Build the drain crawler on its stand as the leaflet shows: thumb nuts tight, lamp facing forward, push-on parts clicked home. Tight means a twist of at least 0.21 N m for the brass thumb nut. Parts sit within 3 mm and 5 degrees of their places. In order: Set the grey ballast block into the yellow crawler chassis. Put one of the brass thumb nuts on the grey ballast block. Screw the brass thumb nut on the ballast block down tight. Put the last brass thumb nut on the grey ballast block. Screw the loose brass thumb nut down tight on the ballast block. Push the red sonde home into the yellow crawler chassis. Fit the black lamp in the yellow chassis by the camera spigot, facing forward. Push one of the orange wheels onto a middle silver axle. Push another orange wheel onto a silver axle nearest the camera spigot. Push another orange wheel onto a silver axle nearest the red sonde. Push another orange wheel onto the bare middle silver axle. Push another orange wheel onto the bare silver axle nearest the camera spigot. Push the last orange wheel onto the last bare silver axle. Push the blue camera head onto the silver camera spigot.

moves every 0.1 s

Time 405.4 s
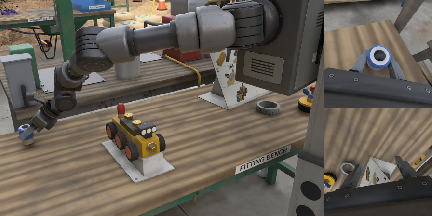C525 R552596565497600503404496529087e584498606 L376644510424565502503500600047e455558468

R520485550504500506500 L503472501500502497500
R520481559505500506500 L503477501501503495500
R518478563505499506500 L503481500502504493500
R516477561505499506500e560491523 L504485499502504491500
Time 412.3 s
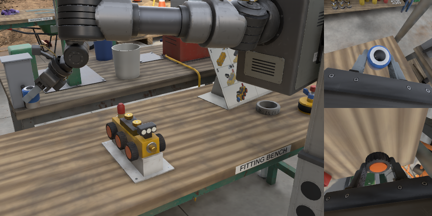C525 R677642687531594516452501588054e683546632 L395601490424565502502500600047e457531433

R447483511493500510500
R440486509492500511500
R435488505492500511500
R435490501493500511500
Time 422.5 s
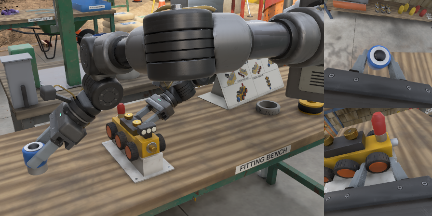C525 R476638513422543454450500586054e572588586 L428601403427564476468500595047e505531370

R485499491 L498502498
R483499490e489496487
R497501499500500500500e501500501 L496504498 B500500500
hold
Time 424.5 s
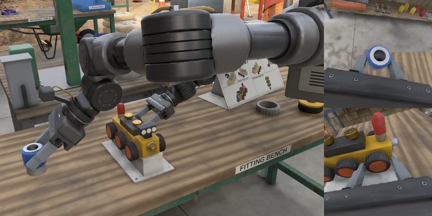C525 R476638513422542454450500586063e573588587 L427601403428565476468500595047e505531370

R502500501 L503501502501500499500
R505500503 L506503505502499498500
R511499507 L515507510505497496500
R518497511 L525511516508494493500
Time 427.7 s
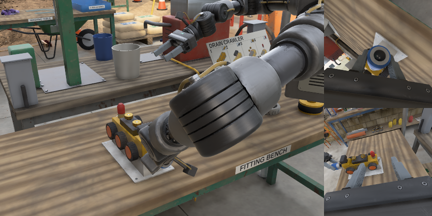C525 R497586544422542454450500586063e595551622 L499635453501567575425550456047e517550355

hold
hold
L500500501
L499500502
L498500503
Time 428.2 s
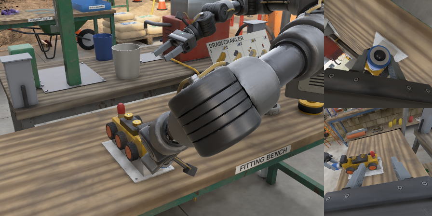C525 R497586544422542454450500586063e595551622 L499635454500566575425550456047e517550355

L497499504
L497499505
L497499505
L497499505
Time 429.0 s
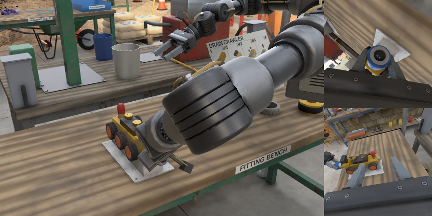C525 R497586544422542454450500586063e595551622 L497635457500566575425550456047e514551358

L496500509
L495500510
L495500510
L494500511
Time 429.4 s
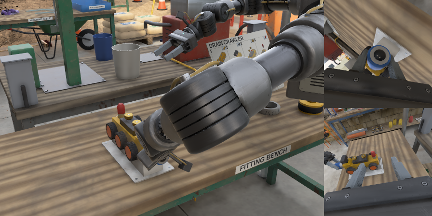C525 R498586543422542454450500586063e595551622 L496635458501567575425550456047e513551359

L493500513
L492500514
L491499516
L490499518
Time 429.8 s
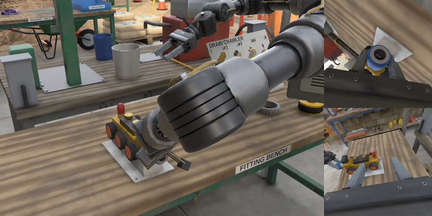C525 R498586543422542455450499586063e595551622 L496635459501567574425550456047e512551360

R498502504 L490500517
L498500503501500500500 B500500500
hold
hold
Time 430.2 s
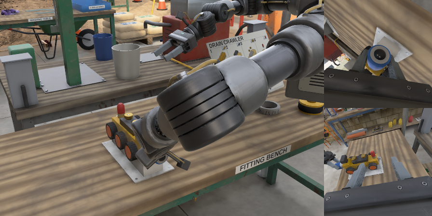C525 R497586544422542454450500586063e595551622 L496635459502567574425550456047e513551360

hold
R499500499 L498500504501499501500
hold
R499501501 L499500502
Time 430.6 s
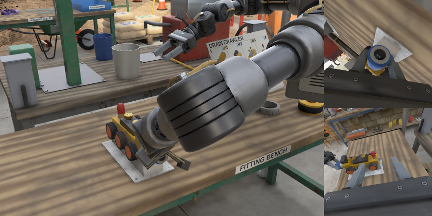C525 R497586544422542454450500586063e595551622 L496635459502567574425550456047e512551360

L500500499501499501500
L501500498
R501500501
hold
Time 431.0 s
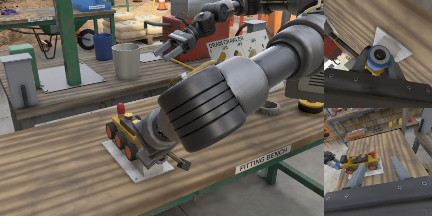C525 R497586544422542454450500586063e595551622 L495635459501567574425550456047e513552359

hold
hold
L501500499500500500515
hold
hold
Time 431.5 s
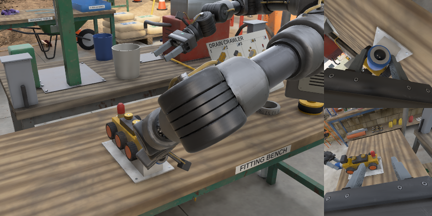C525 R497586544422542454450500586063e595551622 L496635459501567574425550456055e513552359

hold
hold
hold
L500498498
L499495496
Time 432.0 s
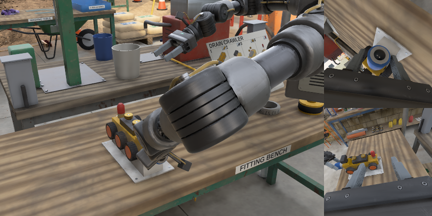C525 R497586544422542454450500586063e595551622 L496635458501567574425550456062e514551359

L497488493
L495482489
L494476486501500500538
L493471486
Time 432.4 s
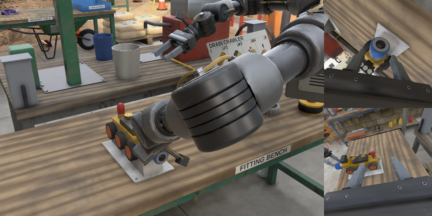C525 R497586544422542454450500586063e595551622 L494627453501566575425550456066e518548354

L494465487
L494459488
L495457489
L496459491
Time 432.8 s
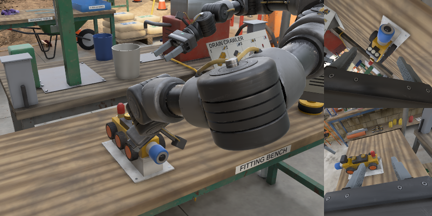C525 R497586544422542454450500586063e595551622 L491613449500566575425550456100e525544348

L497467494
L498477496
L498488498
L499495499
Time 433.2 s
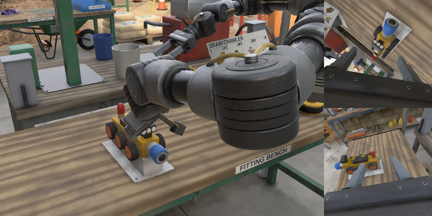C525 R497586544422542454450500586063e595551622 L491603447501566575425550457100e528542346

L500499500
hold
hold
hold
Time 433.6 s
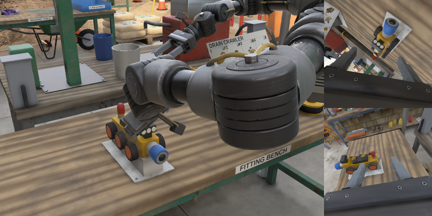C525 R497586544422542454450500586063e595551622 L491603447501566575425550457100e528542346

hold
hold
hold
hold
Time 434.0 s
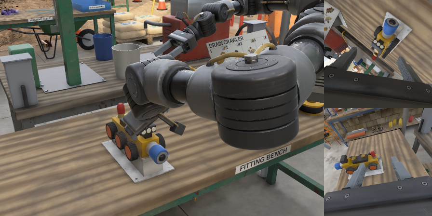C525 R497586544422542454450500586063e595551622 L491603447501566575425550457100e528542346

done
